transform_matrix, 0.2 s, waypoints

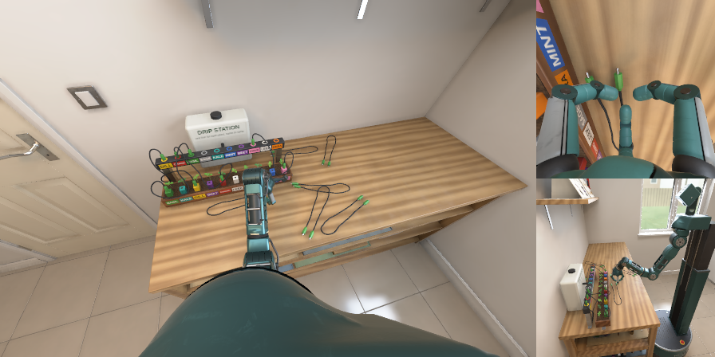R 539 -105 36, 2 -1 -100, -85 53 -3, 25, tips 0 -21 136, 18 10 136, -18 10 136. Base. Camera 105 -19 708, 62 -15 -77, -24 -97 0
matrix: -0.531 -0.847 0.024 0.539 -0.847 0.531 -0.011 -0.105 -0.004 -0.026 -1.000 0.036; gripper: 0.025; thumb: 0.000 -0.021 0.136; index: 0.018 0.010 0.136; middle: -0.018 0.010 0.136
base: 0.000 0.000 0.000

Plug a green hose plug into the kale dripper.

matrix: -0.531 -0.847 -0.001 0.552 -0.847 0.531 -0.004 -0.104 0.004 -0.001 -1.000 0.035; gripper: 0.024
